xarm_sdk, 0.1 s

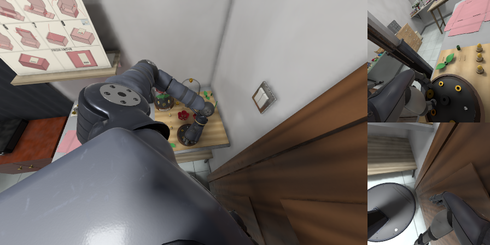R 153 -164 807, -43 0 -90, 89 15 -43, 96, tips 15 -12 123, 21 106 124, 4 106 125, -13 107 122, -28 104 102. L 295 244 859, 1 1 -100, 97 23 1, 28, tips 15 -25 124, 24 -68 125, 7 -69 125, -10 -41 60, -22 -40 55. Base. Head 51 60. Camera 92 51 1536, 31 38 -87, 77 -63 0
right.set_servo_cartesian([152.9, -163.7, 806.7, -154.7, -3.8, 97.5])
right.set_gripper_position(850)
right.move_thumb(14.9, -12.0, 123.1)
right.move_index(21.1, 105.7, 124.2)
right.move_middle(3.9, 106.3, 125.3)
right.move_ring(-12.6, 106.7, 121.6)
right.move_little(-28.2, 104.4, 102.2)
left.set_servo_cartesian([295.4, 243.7, 859.2, 179.5, -0.7, 103.4])
left.set_gripper_position(250)
left.move_thumb(14.5, -25.1, 124.1)
left.move_index(23.7, -68.0, 125.2)
left.move_middle(6.5, -68.8, 125.1)
left.move_ring(-9.9, -40.9, 60.4)
left.move_little(-21.9, -40.0, 54.7)
base.move(0.0, 0.0, 0.0)
head.move(50.7, 60.2)

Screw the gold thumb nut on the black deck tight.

right.set_servo_cartesian([152.8, -163.7, 806.8, -154.8, -3.8, 97.6])
left.set_servo_cartesian([293.8, 242.8, 859.1, 179.8, 0.0, 130.9])
left.set_gripper_position(249)
left.move_thumb(14.8, -25.2, 124.1)
left.move_index(23.7, -68.2, 125.2)
left.move_middle(6.5, -69.0, 125.2)
left.move_ring(-9.9, -40.1, 65.2)
left.move_little(-20.9, -39.0, 58.2)
base.move(-0.1, 0.0, 0.0)
head.move(50.6, 60.2)
